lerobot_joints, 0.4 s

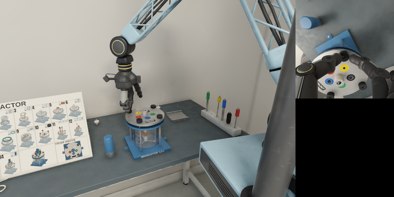R joints -26 24 25 108 -17 49 81, 498 435 193, 5 -1 -100, 93 -36 5, 15, tips 0 -18 173, 30 115 165, 0 20 177, -30 118 163. Torso joints 453. Base. Camera -278 473 535, 92 -15 -37, -18 -98 -4
{"j1.pos": -25.8, "j2.pos": 24.4, "j3.pos": 25.0, "j4.pos": 108.1, "j5.pos": -16.9, "j6.pos": 49.3, "j7.pos": 81.0, "grip.pos": 10, "thumb_x.pos": 0.0, "thumb_y.pos": -17.9, "thumb_z.pos": 172.5, "index_x.pos": 30.3, "index_y.pos": 114.5, "index_z.pos": 165.0, "middle_x.pos": 0.0, "middle_y.pos": 19.9, "middle_z.pos": 176.7, "ring_x.pos": -30.3, "ring_y.pos": 118.1, "ring_z.pos": 162.6, "t1.pos": 452.7, "forward.pos": 0.0, "left.pos": 0.0, "turn_left.pos": 0.0}

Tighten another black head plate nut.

{"j1.pos": -25.9, "j2.pos": 24.7, "j3.pos": 24.9, "j4.pos": 108.4, "j5.pos": -17.1, "j6.pos": 49.0, "j7.pos": 80.9, "grip.pos": 24, "thumb_x.pos": 0.0, "thumb_y.pos": -32.5, "thumb_z.pos": 176.6, "index_x.pos": 30.3, "index_y.pos": 126.0, "index_z.pos": 155.5, "middle_x.pos": 0.0, "middle_y.pos": 27.4, "middle_z.pos": 178.3, "ring_x.pos": -30.3, "ring_y.pos": 124.0, "ring_z.pos": 157.6, "t1.pos": 452.5, "forward.pos": -0.1, "left.pos": 0.0, "turn_left.pos": 0.0}
